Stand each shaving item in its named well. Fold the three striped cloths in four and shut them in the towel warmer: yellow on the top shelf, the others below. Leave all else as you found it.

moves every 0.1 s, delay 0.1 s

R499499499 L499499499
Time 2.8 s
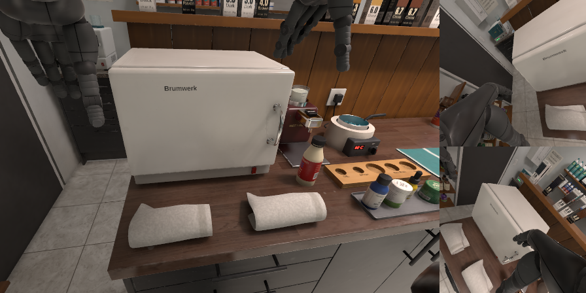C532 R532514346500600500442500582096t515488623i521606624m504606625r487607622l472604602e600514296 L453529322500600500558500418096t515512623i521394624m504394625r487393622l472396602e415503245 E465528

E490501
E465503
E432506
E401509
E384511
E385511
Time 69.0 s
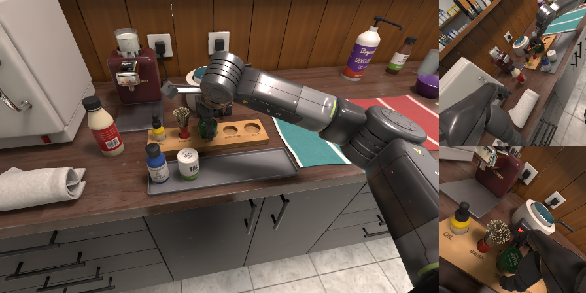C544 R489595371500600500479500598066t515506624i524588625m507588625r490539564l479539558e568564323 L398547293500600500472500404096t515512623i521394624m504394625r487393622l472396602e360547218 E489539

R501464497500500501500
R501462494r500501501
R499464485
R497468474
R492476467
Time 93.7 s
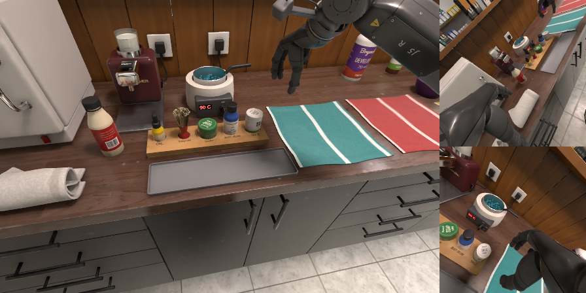C544 R536562374500600500479500598062t515508625i524585626m507586626r490540566l479540559e600545308 L398547293500600500472500404096t515512623i521394624m504394625r487393622l472396602e360547218 E489539

R493500497498502506500
R489501496497504509500e501499499
R486501494495505513500e502497498
R483500493493506516500e502498498
R480499491491507519500e502503499
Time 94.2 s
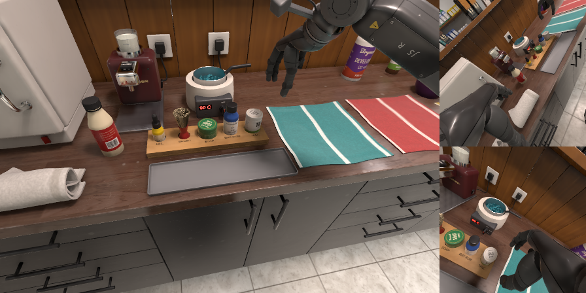C544 R531563372488599496484502599062t515508625i524585626m507586626r490540566l479540559e601545307 L398547293500600500472500404096t515512623i521394624m504394625r487393622l472396602e360547218 E489539

R477498490490509521500e502503499
R476497489487511523500e503502498
R473494488484512526500e502499498
R473491487481514527500e503502498
R473489487478515529500e503502498
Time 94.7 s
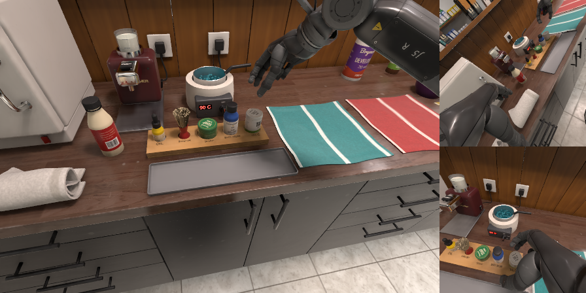C544 R518562367450585482497519598062t515508625i524585626m507586626r490540566l479540559e602546307 L398547293500600500472500404096t515512623i521394624m504394625r487393622l472396602e360547218 E489539

R474486488475516530500e503502498
R474480489472517531500e503502498
R476480489467519531500e503503498
R480478492464519531500e503503498
R484474496461519531500e504503497
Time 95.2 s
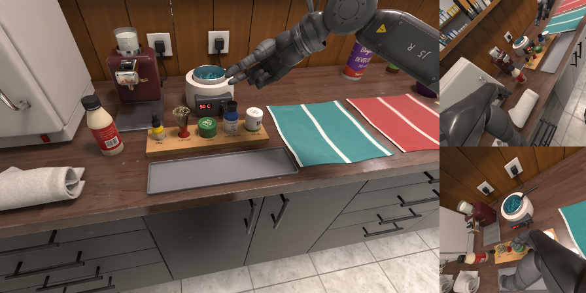C544 R502552360410535475502562578062t515508625i524585626m507586626r490540566l479540559e603546306 L398547293500600500472500404096t515512623i521394624m504394625r487393622l472396602e360547218 E489539

R488475499456519531500e503503498
R491475502453519531500e504503497
R495476506450519531500e504503497
R499479509448517530500e504504497
R502482512446516530500e504503497
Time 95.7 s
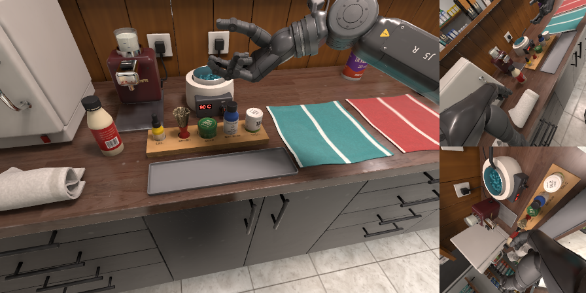C544 R496537362404473507474595516062t515508625i524585626m507586626r490540566l479540559e605548304 L398547293500600500472500404096t515512623i521394624m504394625r487393622l472396602e360547218 E489539

R505487514446514529500e504503497
R507490515445513528500
R509493516444511528500
R510497516445510528500
R511501516446509528500
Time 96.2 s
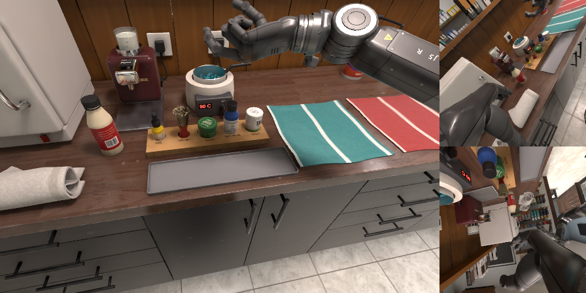C544 R499530372431466564429550450062t515508625i524585626m507586626r490540566l479540559e606548303 L398546293500600500472500404096t515512623i521394624m504394625r487393622l472396602e360547218 E489539

R511504515447508528500
R512507514449507527500
R511508513451506527500
R511509511454506526500
R510511510456506525500
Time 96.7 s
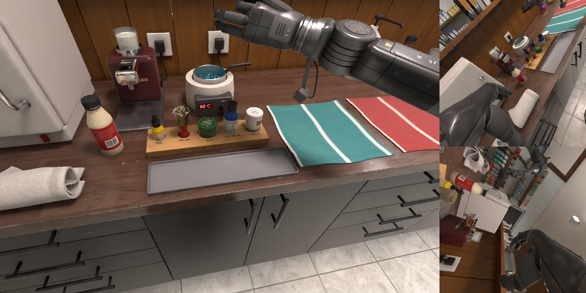C544 R505534380449510585419462456062t515508625i524585626m507586626r490540566l479540559e608549302 L398546293500600500472500404096t515512623i521394624m504394625r487393622l472396602e360547218 E489539

R509510508460506523500
R508510507464505522500
R508510506467505521500
R508510506470505519500
R507508505474504516500
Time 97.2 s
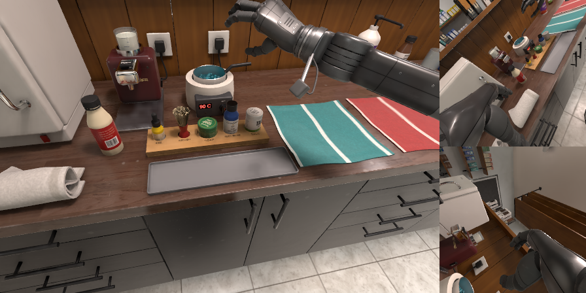C544 R509542385444545570443418507062t515508625i524585626m507586626r490540566l479540559e609550301 L398546293500600500472500404096t515512623i521394624m504394625r487393622l472396602e360547218 E489539

R506507504478504514500
R505506503482504512500
R504505502486503509500e501501499
R504504501490502507500e500496499
R503501500494501505500e500496499
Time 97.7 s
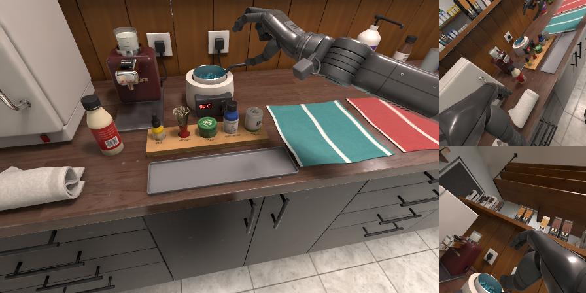C544 R511546386436554555465416543062t515508625i524585626m507586626r490540566l479540559e610551300 L398546293500600500472500404096t515512623i521394624m504394625r487393622l472396602e360547218 E489539

R501501500497501502500
R500500500
hold
R500499499500500500500
R501499499
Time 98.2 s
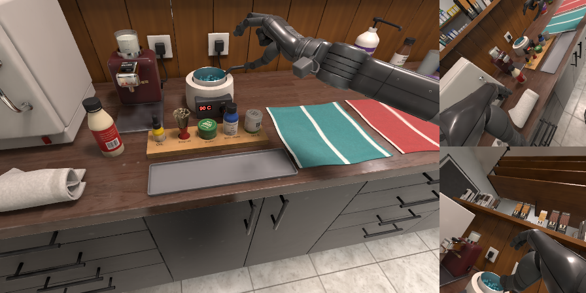C544 R512548387435555552470418548062t515508625i524585626m507586626r490540566l479540559e610551300 L398548294500600500472500404096t515512623i521394624m504394625r487393622l472396602e360547218 E489539

hold
B500495500
B499486500
B498477500
B498468500
B498459499
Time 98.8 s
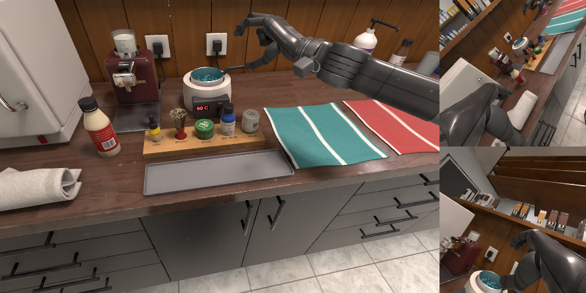C544 R512548387435555552469418548062t515508625i524585626m507586626r490540566l479540559e611551300 L398548294501600500472500404096t515512623i521394624m504394625r487393622l472396602e361547218 E489539

B497451499
B496446499
B496441500
B496436500
B496433500
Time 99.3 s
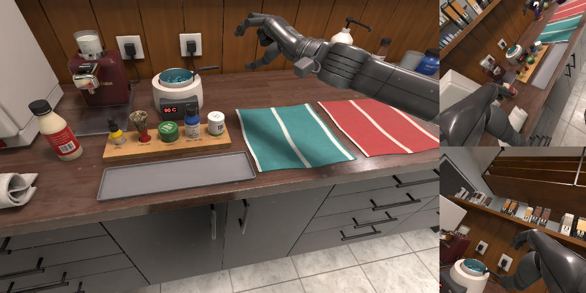C544 R512548387435555552470418548062t515508625i524585626m507586626r490540566l479540559e610551300 L398548294500600500472500404096t515512623i521394624m504394625r487393622l472396602e360547218 E489539

B496430499
B495428499
B495430499
B496432499
B496435500
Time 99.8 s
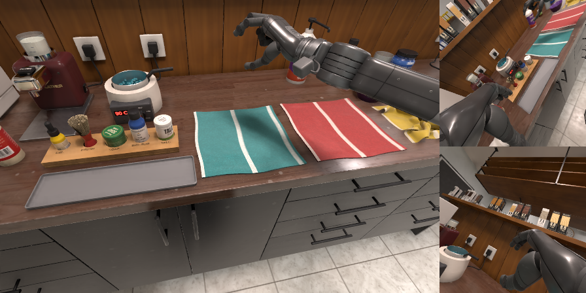C544 R512548387435555552470418548062t515508625i524585626m507586626r490540566l479540559e609551300 L398548294500600500472500404096t515512623i521394624m504394625r487393622l472396602e360547218 E489539

B496439500
B496444500
B497451499
B498458499
B498466500
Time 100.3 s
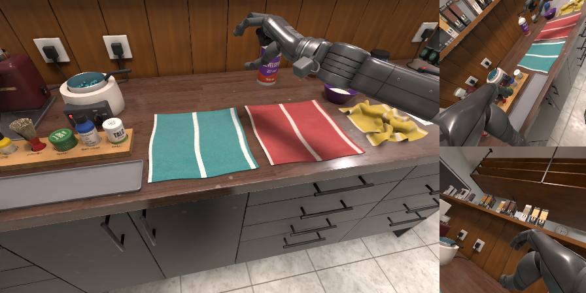C544 R512548387434555552470418548062t515508625i524585626m507586626r490540566l479540559e609551300 L398547293500600500472500404096t515512623i521394624m504394625r487393622l472396602e359547218 E489539

B498475500
B499484500
hold
hold
hold
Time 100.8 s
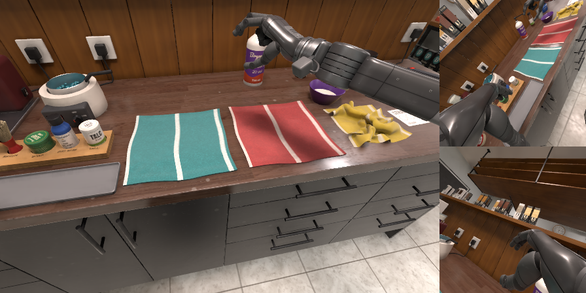C544 R511548387434555552470418548062t515508625i524585626m507586626r490540566l479540559e608551300 L397547293500600500472500404096t515512623i521394624m504394625r487393622l472396602e359547218 E489539

B500500500 E507500
E525500
E544500
E549500
hold
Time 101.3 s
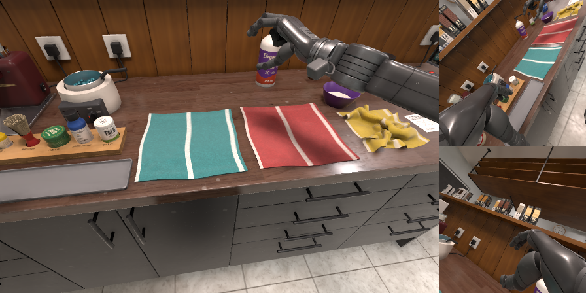C544 R523548385439555557473418550062t515508625i524585626m507586626r490540566l479540559e614551291 L403547301500600500464500407096t515512623i521394624m504394625r487393622l472396602e359547228 E493539

hold
hold
hold
hold
hold
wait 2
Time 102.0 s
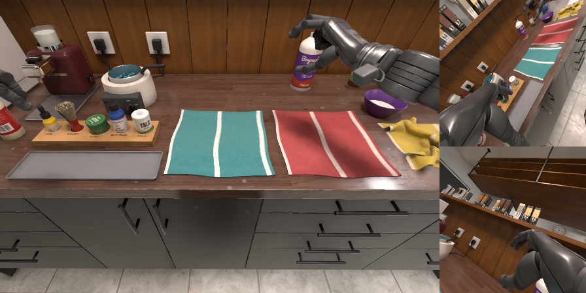C544 R542548381446555564480418553062t515508625i524585626m507586626r490540566l479540559e621551277 L412547312500600500453500412096t515512623i521394624m504394625r487393622l472396602e360547245 E500539

Lr500504501
Li501500500m501500500r500524499l501512505
Li502500500m502500500r501558481l504543504
Li502500500r502559455l507562480
Lr503536450l505549456
Lr501510469l503520458
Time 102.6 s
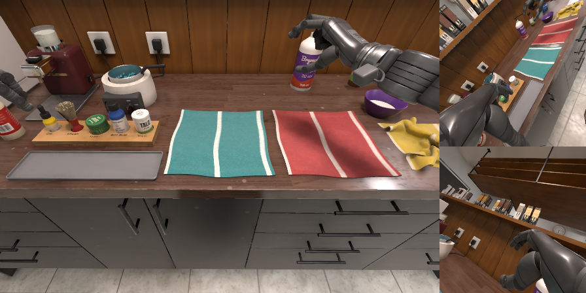C544 R542548381446555564480418553062t515508625i524585626m507586626r490540566l479540559e621551277 L412547312500600500453500412096t515512623i523395624m506394625r489457589l478453595e360547245 E500539

Lr501501490l500501477
Lr500500498l501500495
Rt500503500i500497500m500496500 L502500501t500496501i500507501m500504500r500499495l500500497
R499501501498501499500t500509500i500491500m500490500 L507501506500499500500t500491501i500512501m500509500r500499496
R497504502496502497500t500511500i500489500m500488500 L514503512500498500500t500489501i501514501m500512500l500499498
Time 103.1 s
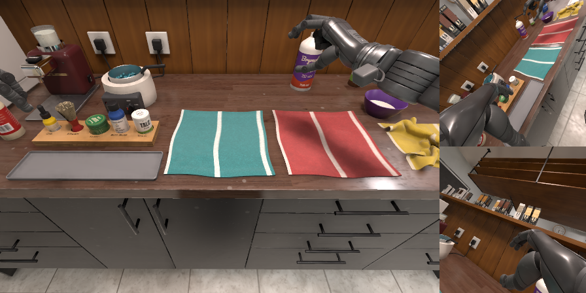C544 R542548381446555564480418553059t515510625i524584626m507583626r490540566l479540559e621551277 L412548312500600500454500411096t515510624i523399625m506396625r490460568l479462561e360547245 E500539

R496506504493502496500t500510500i500494500m500494500 L520505519500497500500t500487500i501512500m500512500
R495507505492503495500t500503500i500495500m500496500 L524506524500496500500t500488500i500511500m500512500
R494508506491504494500t500503500 L529507529500496500500t500488500i500511500m500512500
R493510505490504494500t500502499i500496499m500496499 L531508530501495500500t500487500i500511500m500512500
R494509505489504494500t499500500i500499500m500499500 L532509531501495500500t500488500i500510500m500512500
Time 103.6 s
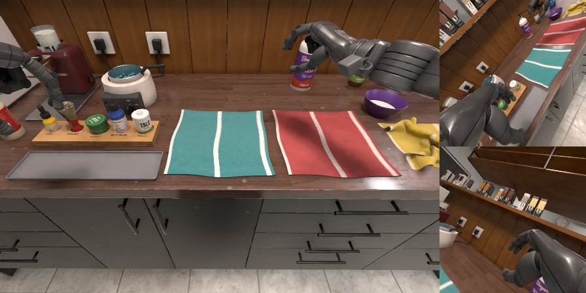C544 R539552383454567558476427565038t515520625i524573626m507573626r490540566l479540559e617541279 L423551324500600499459499409058t515490624i524419626m506416625r490460566l479461560e363543255 E500539

R494509506489505493500t500501500 L532509531501495500500t500490500i500505500m500506500
R494508506490505493500 L532508531500495500500t500498500i500503500m500505500e518487532
R493509506490504493500t500501500 L532508531501495500500t500498500m501503500
R494509506490504493500e478476509 L531507530501495500500t500495499i500505499m500504499r500500499l500500499
R493509505490505493500e479484511 L532508530501495500500t500501500i500501500m500501500l501500500
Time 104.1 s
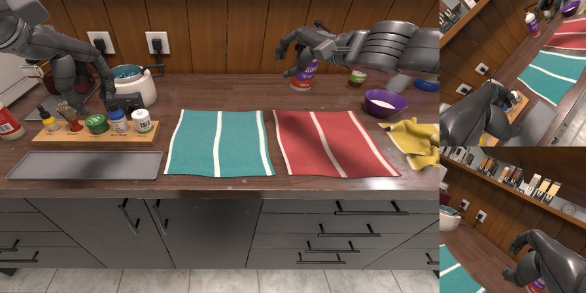C544 R536558386467581548474444579036t515521624i524572626m507572626r490540566l479540559e608524282 L439556340500600499467499406038t515480624i524427626m506427625r490460566l479461560e371537272 E500539

R493510505489505493500e481492513 L532508531501495500500t499500500i500499500
R493509506490504493500e482497515 L532508531501495500500t500501500i500498500
R492509506490504494500e483500515 L531508530501495500500t500499500
R492510506490504494500e480499516 L532508530501495500500
R493510506490504494500 L531509531501495500500
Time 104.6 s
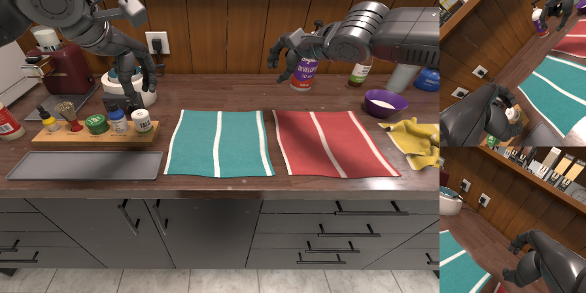C544 R533564389480592534476462589036t515521624i524572626m507572626r490540566l479540559e598520289 L456561356500600500476499403036t515479624i524428625m506427625r490460566l479461560e385533288 E500539

R493510506490504493500 L529510532501495500500
R493510506489505493500 L522515533
R492510507489505493500 L515520534501498500500
R492512507490504493500 L507524535
R492516508490503494500 L503526536e520512514
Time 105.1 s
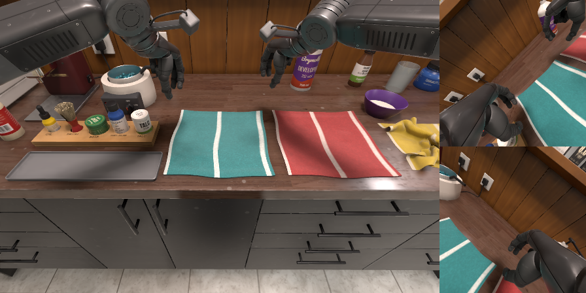C544 R530571392493598516479483596036t515521624i524572626m507572626r490540566l479540559e586519296 L467569373499600500482500402036t515479624i524428625m506427625r490460566l479461560e400535300 E500539

R492523509491502496500 L501527536
R492529510493501497500 L501526535
R493534509494501498500 L501528535
R494534508495501499500 L501528533
R496535505497500499500 L501533525
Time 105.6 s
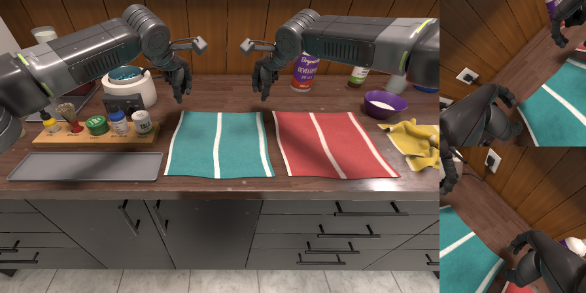C544 R526585397499600502482498598036t515521624i524572626m507572626r490540566l479540559e575527305 L468584392499600500482500402036t515479624i524428625m506427625r490460566l479461560e412543307 E500539

R498534501e493517508 L500536516
R500529499500500500500e496512505 L499534507e506518505
R500523498 L499528502e502513502
R500515499 L500519499
R500511498 L500514498
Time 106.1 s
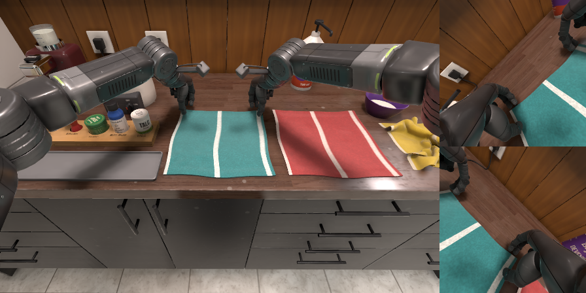C544 R526600398500600500481500598036t515521624i524572626m507572626r490540566l479540559e572534308 L468599398499600500482500402036t515479624i524428625m506427625r490460566l479461560e417551310 E500539

hold
L500501499
hold
hold
R500499499
hold
L499499498
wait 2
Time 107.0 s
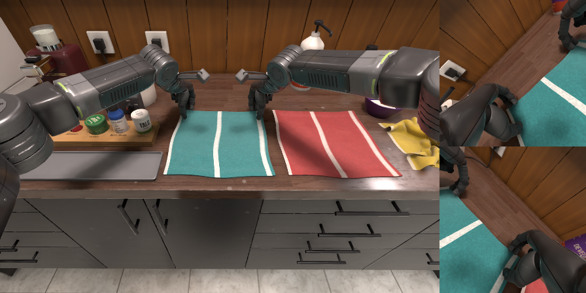C544 R526602398500600500481500598036t515521624i524572626m507572626r490540566l479540559e572536308 L468602398500600500482500402036t515479624i524428625m506427625r490460566l479461560e417553310 E500539

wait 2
R500500499 L500500499
R500501499 L500501499
R500502499 L500502498
R500502498 L500502498
R500502498 L500502499
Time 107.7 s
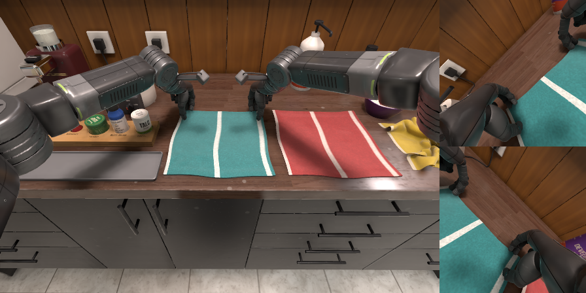C544 R526603398500600500481500598036t515521624i524572626m507572626r490540566l479540559e572536309 L468603398500600500482500402036t515479624i524428625m506427625r490460566l479461560e416553310 E500539

R500502499 L500502499
R500503499 L500502499
L500503499
L500503499
Rm499500500 L500503499499500500500
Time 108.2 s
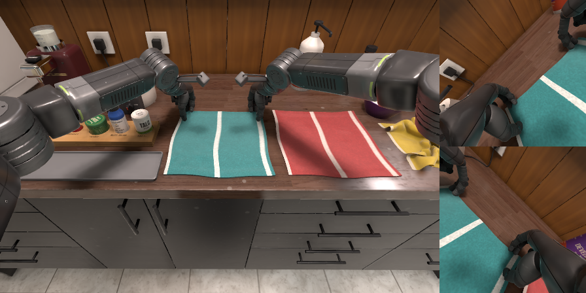C544 R526604398500600500481500598036t515521624i524572626m507572626r490540566l479540559e572537309 L468604398500600501482501402036t515479624i524428625m506427625r490460566l479461560e416554310 E500539

hold
Ri500500499 Lm501501500
Rm500501499
Li500500501
Rt500501500i500501500m500499500
Rt500505500i500497501m500497501 Lt500496500i500505500m499504500
Rm500496501 Li500506499
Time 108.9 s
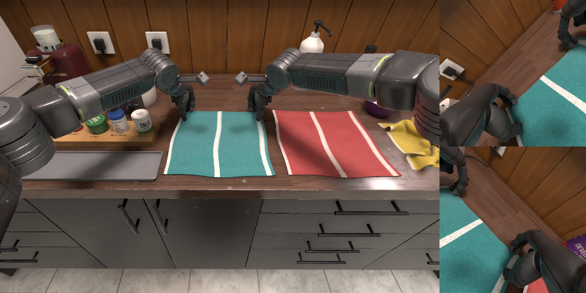C544 R526604398500600500482500598036t515522624i524572625m506572625r490540566l479540559e572537309 L468604399500600500482500402035t515479624i524428626m507428625r490460566l479461560e417554311 E500539

R500503499t500505500i500496500m500495500 Lt500495500i500506499m500504500
Rt500505500i500494500m500495500 L499502498t500496500i500505500m500504500
Rt500505500m500495500 Lt500496500m500504500
R501503498t500505500i500495500m500495500 Lt500496500i500504500m500504500
Rt501505500i500494500m500495500 Lt500495500i500505500m500504501
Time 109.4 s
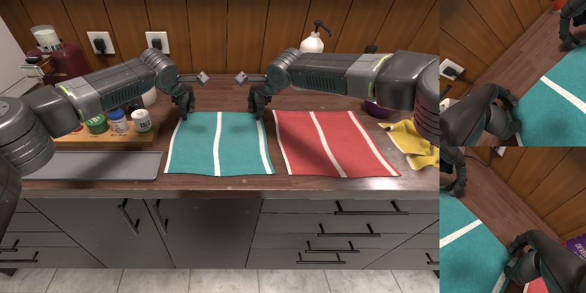C544 R525604398500600500482500598024t514527625i524566626m506566625r490540566l479540559e571537309 L468604398500600500482500402024t515474624i524435625m506435625r490460566l479461560e417554311 E500539

Rt501505500i500494500m500495500 Lt500495500i500505500m500504501
Rt500506500i500494500m500495500 L500503499t500495500i500505500m500505500
R501502499t500506500i500494500m500495500 Lt500495500i500506500m500506500
Rt500506500i500494500m500495500 Lt500495500i500506500m500506500
R501503499t500507500i500493500m500494500 L499502499t500495500i500506500m500505500
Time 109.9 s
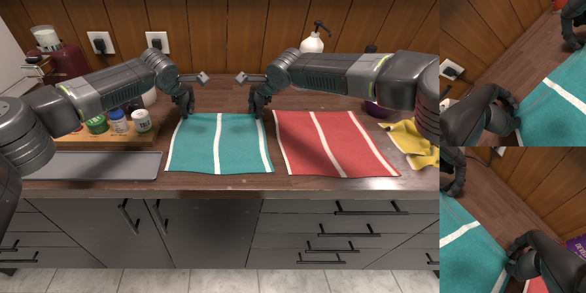C544 R526604398500600500481500598009t515533625i524558626m506558626r490540566l479540559e572537309 L468604399500600500481500402012t515468625i524442626m506441625r490460566l479461560e417554311 E500539

Rt500507499i500493499m500494499 Lt500494500i499506500m500506500
Rt500505499i500492498m500493499 Lt500493499i499507499m500506499
Rt500504499m500493499 Li499508498m500507499
Rt500508498i498496499m500497499 Lt500497499m500507499
R500503498t501520494i496492497m499493496r500501498l500500499 L499503498t500493499i499504499m499503499
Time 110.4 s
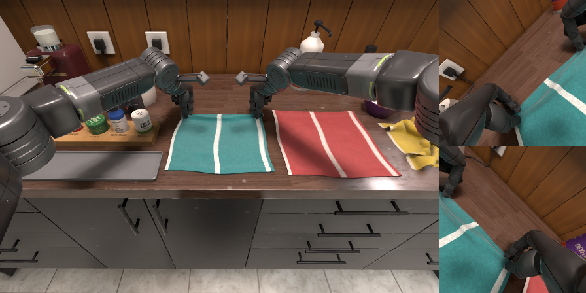C544 R526604398500600500482499598003t515534626i526551626m507553627r490540566l479540559e572537309 L468604399500600500482500402004t515466626i525448626m507447626r490460566l479461560e417554311 E500539

Rt502531488i495487494m498488492r500500497l500500497 Lt501481494i497508497m498507496r500500499l500500499
Rt503536484i495483493m498485491r500500497 L499503498t502470489i496513495m498512493r500500497l500500497
Rr500500497l501501498 Lt503466485i495516493m499515491
Rr500500497l501501498 Lr500500497l501500497
Rr500500497l501501498 Lr500500497
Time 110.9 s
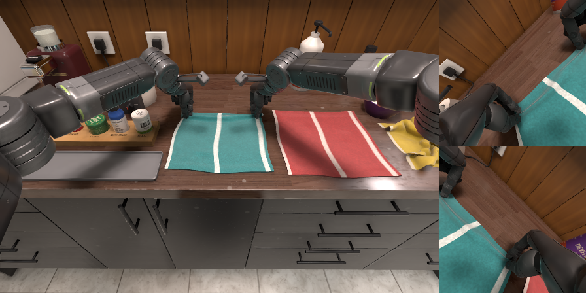C544 R525604398500600500481500598001t514536626i521552626m507552626r490540562l479540556e572537309 L468604398500600500482500402000t516464625i525451625m505451625r490460563l479461557e417554311 E500539

Rr500500497l500500498 Ll501500498
Rr500501497l500500498 Li497516493r500500497l500500498
Rl500500498 Ll500500498
Rr500501498l500501498 Lr500499497l500500498
Rr500501498 Ll500499498
